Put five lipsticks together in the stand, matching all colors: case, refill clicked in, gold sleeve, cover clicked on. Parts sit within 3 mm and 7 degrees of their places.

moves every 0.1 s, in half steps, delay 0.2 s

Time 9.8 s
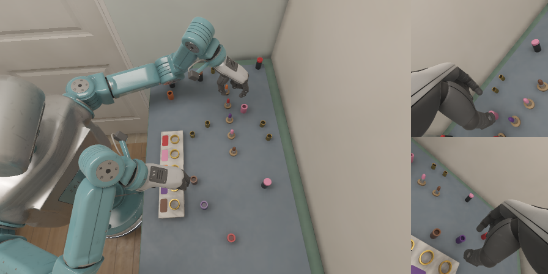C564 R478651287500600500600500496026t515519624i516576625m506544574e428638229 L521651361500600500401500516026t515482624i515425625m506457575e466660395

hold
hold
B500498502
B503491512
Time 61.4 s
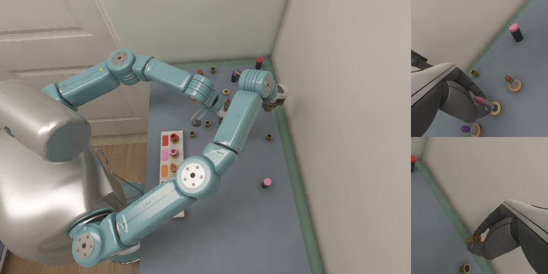C564 R555666358500600500592500540006t516533625i516561625m507545562e496634286 L519682345500600500401500512001t515466624i517442625m507457569e433643383

L405476462e470466534
L405482462m500500497
L403484462
Rt503517494i502485495 L403488460500500502500
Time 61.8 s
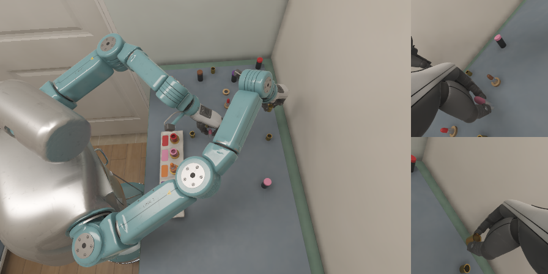C564 R555666358500600500592500540006t516533625i516561625m507545562e496634286 L500675337501600500401501511001t515466624i517442625m507457566e426636392

L405492460t503484495m500499498
L411500464e483476508
L422506470
Rt500516495 L447516480
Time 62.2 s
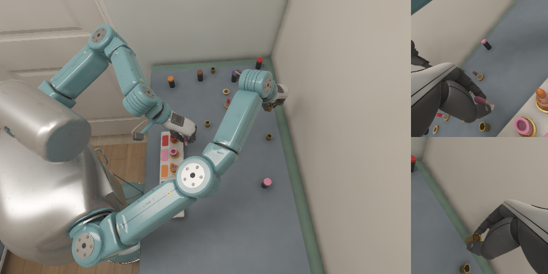C564 R555666358500600500592500540005t517534624i516562625m507545562e496634286 L480673329501600500401501512001t515466624i517442625m507456563e421631397

L472522487
L489518495
hold
hold
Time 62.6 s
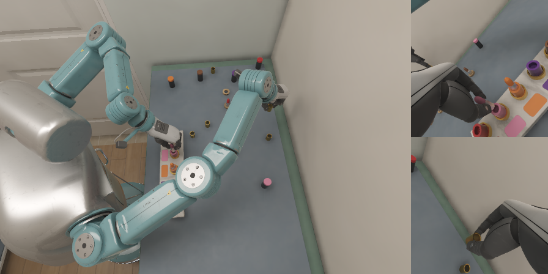C564 R555666358500600500592500540005t517533624i515562626m507545562e496635286 L470677325500600500401500511002t516466624i517442625m507456563e420629397

hold
L498504500
L496508500
L498510500
L500510500
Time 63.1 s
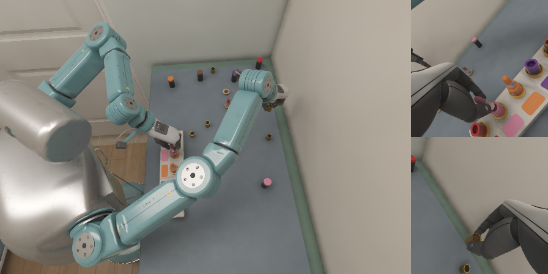C564 R555666358500600500592500540005t517533624i515562626m507545562e496635286 L470678325500600500401500512002t516466624i517442625m507456563e420630398

L500510500
L500510500
Rt499516494i503484494
hold
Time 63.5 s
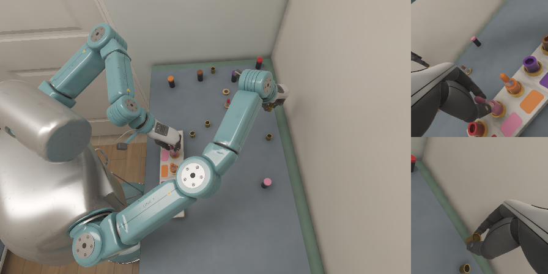C564 R555666358500600500592500540005t517533624i515562626m507545562e496635286 L470680325500600500401500511002t516466624i517442625m507456563e420631398

hold
L500504500t503480493i502519493m500499500
L500510500t504479492
L500512500i503520492
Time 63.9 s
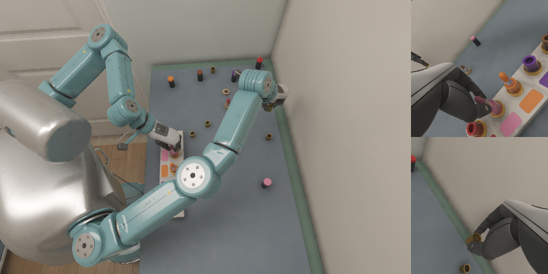C564 R555666358500600500592500540005t515533624i516562625m507545562e496635286 L470680325500600500401500512002t516466624i517442625m507456563e420631398

L500512500
L500512498
L498514500
L498516500
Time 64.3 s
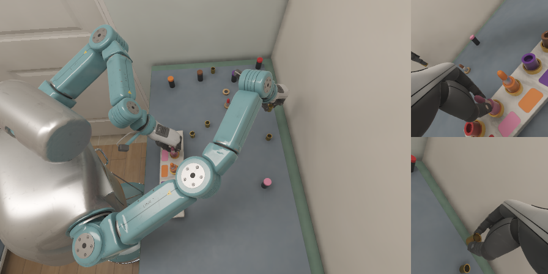C564 R555666358500600500592500540005t515533624i516562625m507545562e496635286 L470682325500600500401500512001t517465624i516442626m507455562e421633398

L500518500
Lt501480493i504521492
hold
hold
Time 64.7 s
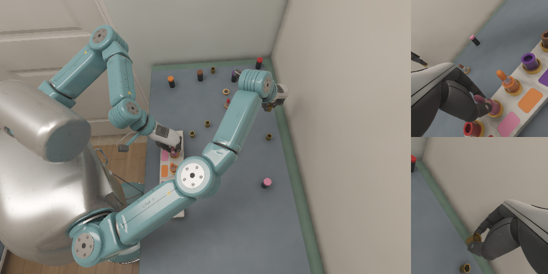C564 R555666358500600500592500540005t515533624i516562625m507545562e496635286 L470682325501600500401501512001t517464624i516442626m507455562e421633398

Rt502516495 L498516500t501478491i501524489
L498512500t504477491i500524489
L500514502
L500516504
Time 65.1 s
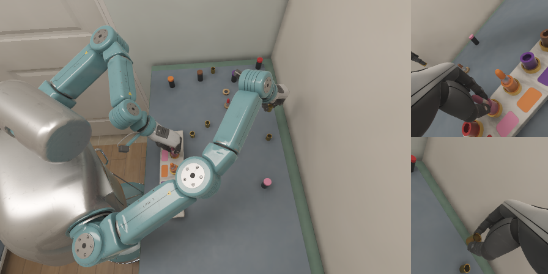C564 R555666358500600500592500540005t515533624i516562625m507545562e496635286 L470683325501600500401501512001t514464624i518442626m507455563e421633398

hold
hold
L498512504t505473488i505526487
L498506504t505472488
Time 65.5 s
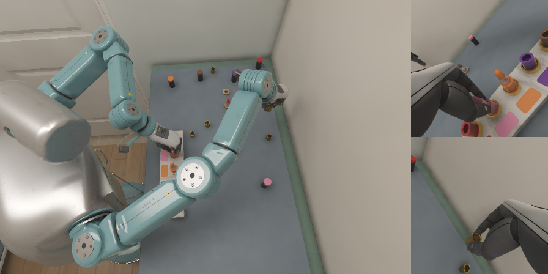C564 R555666358500600500592500540005t516533624i516561625m507545562e496635286 L470683325501600500401501512001t515465624i516443625m507455563e421634398

L500504504i505527487
L500500502t503479492i503521491
Lt501493498i501507498
L500498500t500501500i498499500
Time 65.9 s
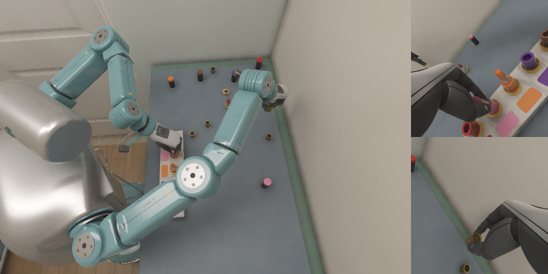C564 R555666358500600500592500540005t516533624i516561625m507545562e496635286 L470683325500600500401500512001t515465624i517443626m507455563e421633398

L500492500t502503500i493497500
L500488500t502502500i497498499
Lt501502500i499498500
Lt501496500i499505499m499502512
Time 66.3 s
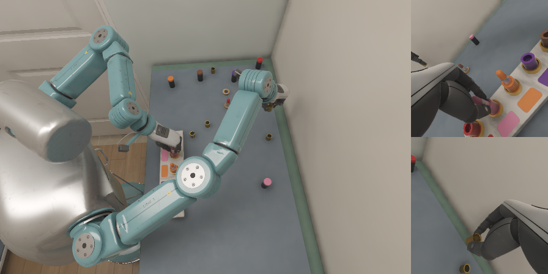C564 R555666358500600500592500540005t516533624i516561625m507545562e496635286 L470682325500600500401500512004t515467624i517440626m507455563e421633398

Lt501489497i500513496m499502509
L500502500t502485495i502517494m500501503
Lt501487496i502513495
hold
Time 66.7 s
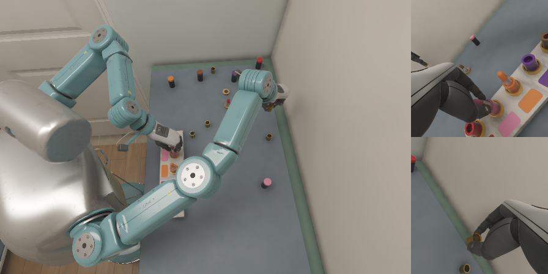C564 R555666358500600500592500540005t516533624i516561625m507545562e496634286 L470681325500600500401500512001t515465624i516442625m506457571e421632398

Lm500500497
Li502512496m500500497
Lm500500497
L500502502
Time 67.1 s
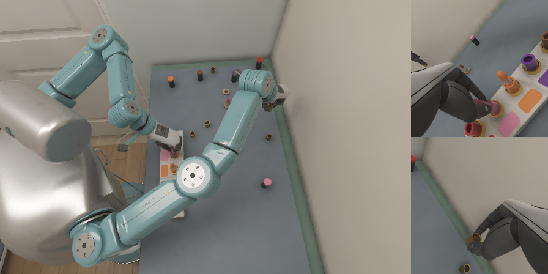C564 R555666358500600500592500540005t516533624i516561625m507545562e496634286 L470681325500600500401500512001t515465624i516443625m507456567e421633398

L500506502m500499498
L500510500
L500514500t501485495i502515494m500499498e500500500
Rt503516495i502484495 L500518502t501482494i503518493
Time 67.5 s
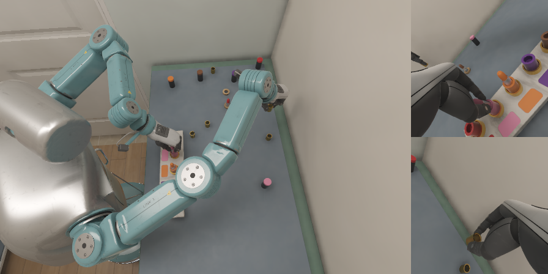C564 R555666358500600500592500540005t516533624i516561625m507545562e496634286 L470682325500600500401500512001t515465624i516442625m507456564e421633398

L498520502t502480492i504520491
L498520504t502477491i504522491
Lt502480491i504520490
Lt502480491
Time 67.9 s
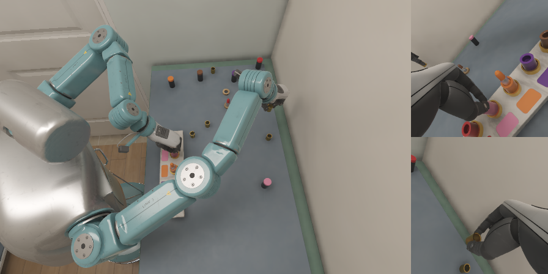C564 R555666358500600500592500540005t517533624i516562626m507545562e496634286 L470683325501600500401501512000t516459622i518448623m507455563e421633398

hold
hold
L500508504t499509502i499490502m500501509
L500504500t499514502i498485502
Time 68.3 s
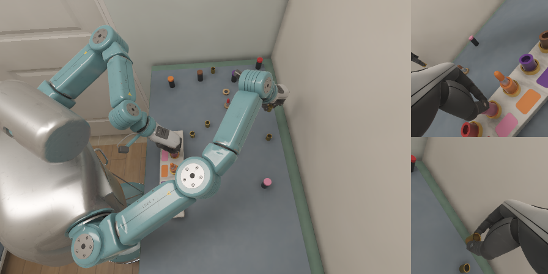C564 R555666357500600500592500540005t517533624i516562626m507545562e496634286 L470683324501600500401501512000t516458622i517449623m507455563e421633398

Rt500515495 L500496498t498517502i498482502
L500490496t498516501i498485501
Lt499508500i499493500m499500502
Lt500503500i500498500m499500502
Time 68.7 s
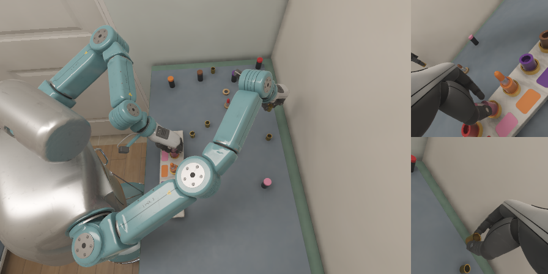C564 R555666358500600500592500540005t517533624i516562626m507545562e496634286 L470683324500600500401500511011t515471624i515434625m507456571e421632397

L500498504
L503498506i500501500m500500502
L503498506t500499500
L501498506
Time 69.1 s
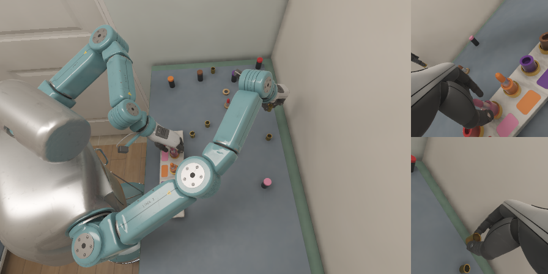C564 R555666358500600500592500540005t517533624i516562626m507545562e496634286 L470682324500600500401500512018t515477624i515430625m506456573e421632397

hold
hold
hold
Lt500496500i500504500
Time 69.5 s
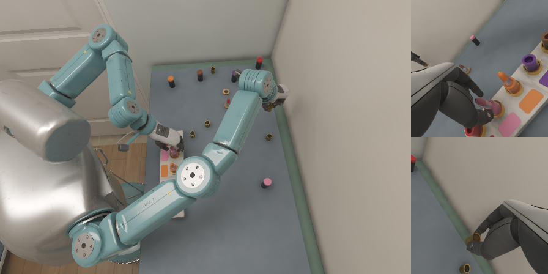C564 R555666358500600500592500540005t517533624i516562626m507545562e496634286 L470681325500600500401500512017t515476624i515430625m506456574e421632398

L500502502
Rt499515495i502483494 Li500505500
Lt500497500i500505500
Lt500497500i500505500
Li500505500
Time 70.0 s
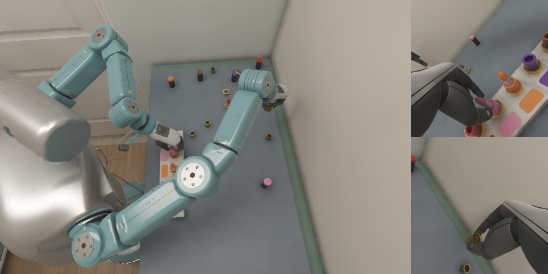C564 R555666358500600500592500540005t516533624i515562626m507545562e496634286 L470682325500600500401500512011t515472624i515434625m506456574e421632398

Lt500497500i501505500
Lt500497500i501505500
Lt500497500i501505500
Lt500501500i500501500
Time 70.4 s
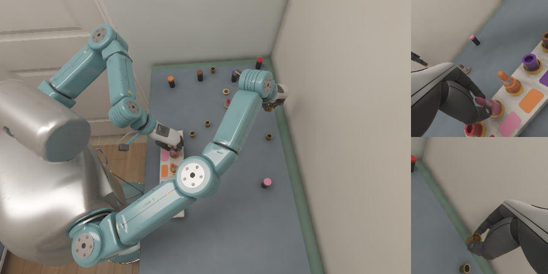C564 R555666358500600500592500540005t516534624i515562626m507545562e496634286 L470682325500600500401500512005t515469624i516440626m506456574e421632398

L500502500t500495499i500506498m500500499
L500506500t501489497i502511496m500500497
Lt502484495i503514494
L500506500m500500497
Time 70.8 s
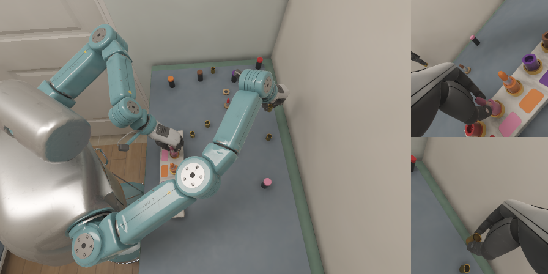C564 R555666358500600500592500540005t516534624i515562626m507545562e496634286 L470682325500600500401500512004t515469624i516443625m506456574e421632398

L500506500t502485495i502514494m500500497
Lm500500497
Lm500500497
Lm500500497
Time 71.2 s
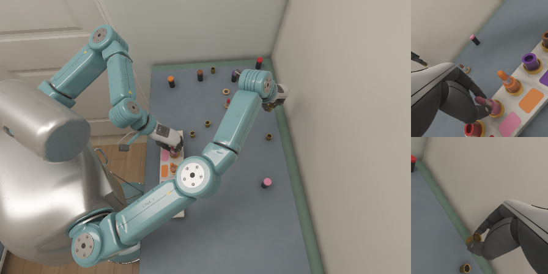C564 R555666358500600500592500540005t516534624i515562626m507545562e496634286 L470682325500600500401500512002t515467624i517443625m506456570e421632398

L498506500t502483494i502517493m500500497
L498508500t503477491i504523490m500500497
L500512500t503476491m500500497
L500514500t504476491i505524490m500500497
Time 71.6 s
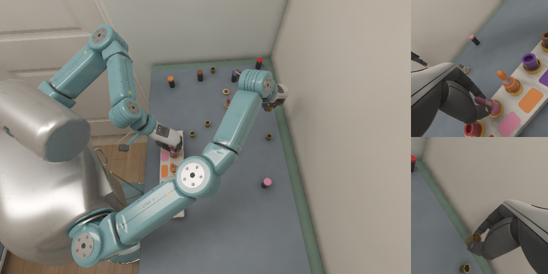C564 R555666358500600500592500540005t516534624i515562626m507545562e496634286 L470682325500600500401500512002t515467624i516443625m506456567e421632398

L498516502i505524489m500499498
Lm500499498
hold
hold
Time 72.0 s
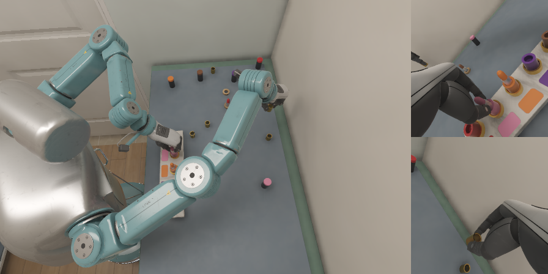C564 R555666358500600500592500540005t516534624i515562626m507545562e496634286 L470682325501600500401501512002t515467624i516444625m506455563e421633398

Lt505470487i506528486
L498518502t505469486i506529484
L498520502
hold
L498520502t504470486i506530484
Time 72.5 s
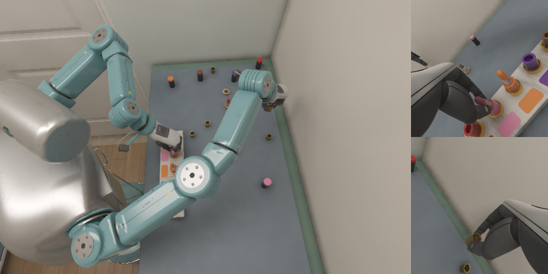C564 R555666358500600500592500540005t516534624i515562626m507545562e496634286 L470682325501600500401501512002t515466623i516444625m506455563e421633398

hold
hold
L498522502t505466483i507534480
L496524502t505465483
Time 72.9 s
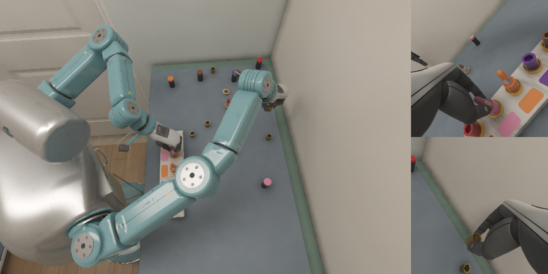C564 R555666358500600500592500540005t516534624i515562626m507545562e496634286 L470682325501600500401501512001t514466623i516444625m506455563e421633398

L496526502i507535479
hold
hold
L498510500t506467485i507532482
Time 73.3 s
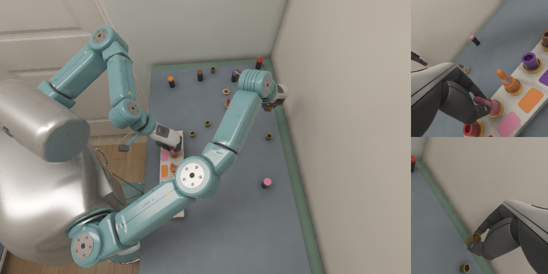C564 R555666358500600500592500540005t516534624i515562626m507545562e496634286 L470683325501600500401502512001t514466623i517444625m506455563e421633398

L500500500t504477491i504523489
L500498500t501492498i501508497
L498498500t500500499i500499500
Lt500501500i500499500
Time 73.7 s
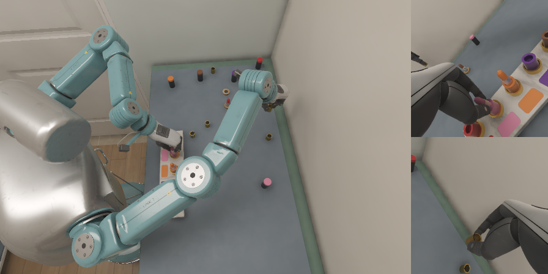C564 R555667358500600500592500540005t516534624i515562626m507545562e496634286 L470682325500600500401500511002t514467623i516444625m506455562e421633398

L500494500t500501500i500499500
Rt499514496i503482494 L500474500t500502500i500499500
L502452502t501505500i500493500m500500502
L509448509t501510500i499487499e488470497
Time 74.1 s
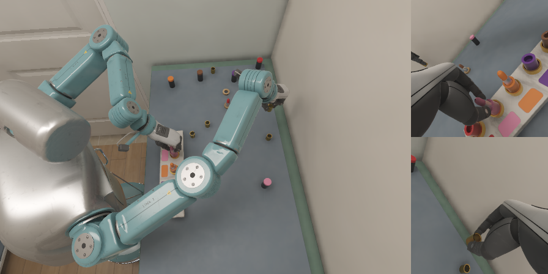C564 R555666358500600500592500540005t516534624i515562626m507545562e496634286 L470681325500600500401500512006t513469624i516441625m506455562e421633398

R498500498t501516495i503484494 L521458522500498500500t501508501i499489500m500501507
R488490485500502500500 L541474546500494500500t501504500m500503506
R474480467500506500500 L562486568500494500500t501501501m500501508
R455482443500510500500 L573494578500494500500m500500502
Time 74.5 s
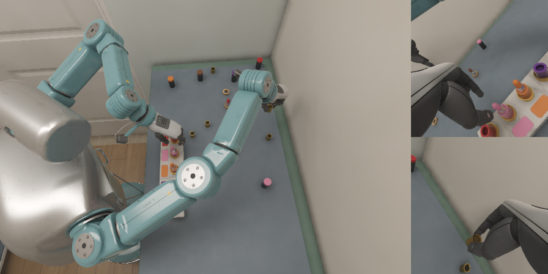C564 R554666357500600500592500540006t514532625i516560625m507545562e496634286 L473671329500600500401500511019t514477624i515430625m506456567e418628398

R439488424500512500500 L576498582500492500500m500500502
R430492415500512500500 L576502584500492500500m500500502e501518508
R424492416498514502500 L576506584500492498500e504516504
R419494420498514502500 L576508582500492498500e510520499
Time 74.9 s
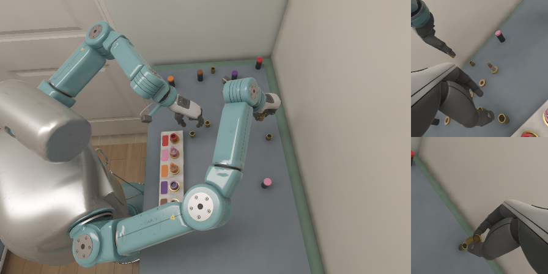C564 R544663344501600501594499533006t514532625i516560625m507545562e501630269 L488670345499600500400499505020t515478625i515429625m506457571e417632402

R417498425498516502500 L576512582502492500500m500499501e515520492
R414498429498516502500t503517495 L578514582502492500500e519520486
R410498434498516502500 L576518582500492498500e524522481
R405500438498518502500 L571522579500492498500m500500501
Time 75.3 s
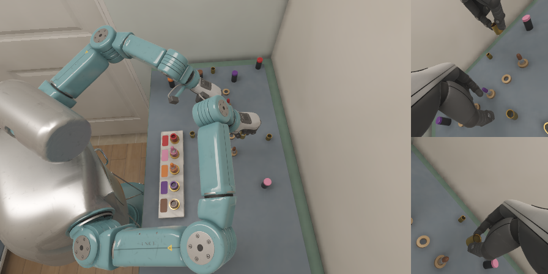C564 R527662328501600501597499522006t514532625i516560625m507545562e502627251 L505672363499600500400499500020t515478625i515429625m506457573e419636402

R401502445498518502500e483470474 L564530569502494498500
R398504453498518502500e476456487 L547536547502496498500
R393504462498520502500e470446501 L527534525
R390506472498520502500e466442520 L511522509
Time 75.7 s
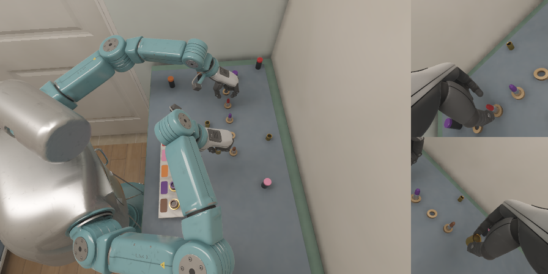C564 R506662315501600501599499510006t515532625i516560625m507545562e500623242 L519677379499600500400499495020t515478625i515429625m507457574e425641396

R391510482498520502500e466444538
R396514491498518502500e470450552 L500502498
R405520498498516502500
R434528503498512502500
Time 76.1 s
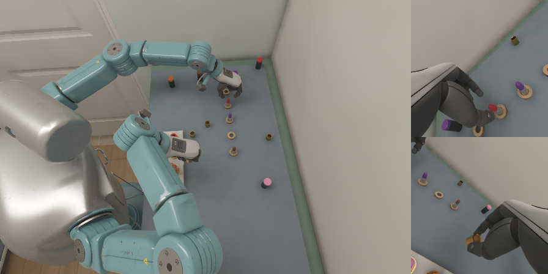C564 R481664309501600500600499495006t515532625i516560625m507545562e492609248 L521681381500600500400500494020t515478625i515429625m507457574e427644395

R462530504500506502500
R484520502
R494506501
hold
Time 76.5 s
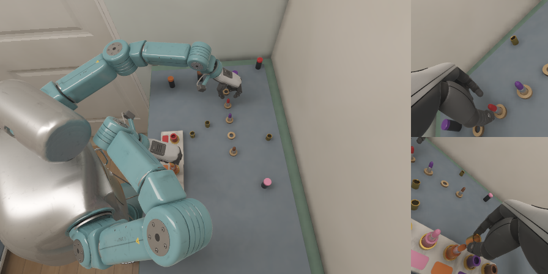C564 R472669310501600500599499489006t515532625i516560625m507545562e489606256 L521682381500600500400500494020t515478625i515429625m507457574e427644395

hold
R498506502t503517495 L500510502
R494512503 L500520502
R494522503 L500528502
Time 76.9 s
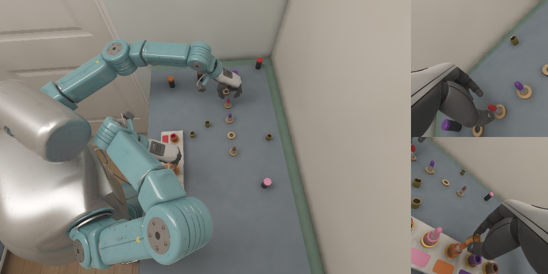C564 R471669310500600500599500489006t515532625i516560625m507545562e489606257 L521682381500600500400500494020t515478625i515429625m507457574e427644395

R498526500 L500532500t500496500i500502500
R500526500 L500532500t500496499
R500520500 L500528500t501491498i501507499m500500498
R500516500 L500518500t500498500i500503500m499500500
